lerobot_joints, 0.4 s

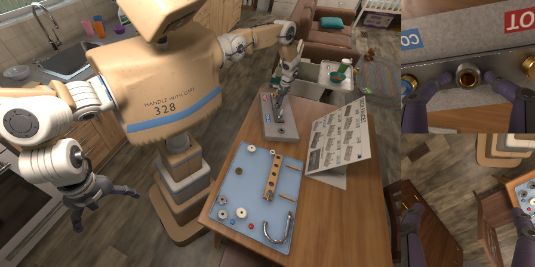R joints 150 49 -129 127 -77 34 69, 296 -336 1163, 0 0 -100, 0 100 0, 126, tips 0 -74 146, 0 74 147. L joints 15 93 -95 68 -11 25 38, 50 711 831, 0 0 -100, -67 74 0, 47, tips 0 32 146, 0 -31 147. Torso joints 596. Base. Camera 577 -229 1663, -55 35 -76, 56 83 -2
{"right_j1.pos": 149.8, "right_j2.pos": 48.9, "right_j3.pos": -129.1, "right_j4.pos": 127.1, "right_j5.pos": -76.5, "right_j6.pos": 34.3, "right_j7.pos": 69.1, "right_grip.pos": 100, "right_thumb_x.pos": 0.0, "right_thumb_y.pos": -74.4, "right_thumb_z.pos": 146.1, "right_index_x.pos": 0.0, "right_index_y.pos": 73.7, "right_index_z.pos": 146.7, "left_j1.pos": 15.0, "left_j2.pos": 93.1, "left_j3.pos": -94.8, "left_j4.pos": 68.3, "left_j5.pos": -10.8, "left_j6.pos": 24.5, "left_j7.pos": 37.5, "left_grip.pos": 37, "left_thumb_x.pos": 0.0, "left_thumb_y.pos": 32.0, "left_thumb_z.pos": 145.8, "left_index_x.pos": 0.0, "left_index_y.pos": -31.5, "left_index_z.pos": 146.6, "t1.pos": 596.1, "forward.pos": 0.0, "left.pos": 0.0, "turn_left.pos": 0.0}

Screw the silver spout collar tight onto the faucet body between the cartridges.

{"right_j1.pos": 149.8, "right_j2.pos": 48.9, "right_j3.pos": -129.0, "right_j4.pos": 127.0, "right_j5.pos": -76.6, "right_j6.pos": 34.3, "right_j7.pos": 69.1, "right_grip.pos": 100, "right_thumb_x.pos": 0.0, "right_thumb_y.pos": -74.4, "right_thumb_z.pos": 146.1, "right_index_x.pos": 0.0, "right_index_y.pos": 73.6, "right_index_z.pos": 146.8, "left_j1.pos": 22.4, "left_j2.pos": 93.3, "left_j3.pos": -101.3, "left_j4.pos": 68.5, "left_j5.pos": -11.7, "left_j6.pos": 24.2, "left_j7.pos": 89.2, "left_grip.pos": 30, "left_thumb_x.pos": 0.0, "left_thumb_y.pos": 28.6, "left_thumb_z.pos": 145.8, "left_index_x.pos": 0.0, "left_index_y.pos": -26.5, "left_index_z.pos": 146.6, "t1.pos": 596.1, "forward.pos": 0.0, "left.pos": -0.1, "turn_left.pos": 0.0}
